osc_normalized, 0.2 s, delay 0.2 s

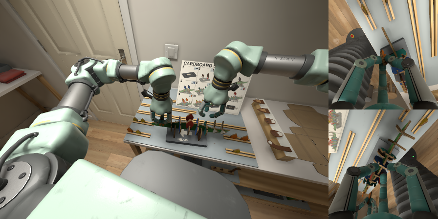R 465 -42 206, -1 0 -100, -97 -23 1, 23, tips 0 -20 147, 17 10 146, -17 10 146. L 377 145 172, -1 0 -100, 97 24 -1, 2, tips 0 12 147, 6 -5 145, -5 -5 145. Base. Camera 100 29 585, 62 23 -75, 35 -94 0

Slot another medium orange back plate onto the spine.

[0.050, -0.284, -0.075, 0.004, 0.000, -0.025, 0.67, 0.000, 0.000, 0.000, 0.000, 0.000, 0.000, 0.000, 0.000, 0.000, 0.049, -0.170, 0.027, 0.001, 0.009, 0.019, 1.00, 0.000, 0.000, 0.000, 0.003, -0.003, 0.006, -0.003, -0.003, 0.006, 0.000, 0.000, 0.000]
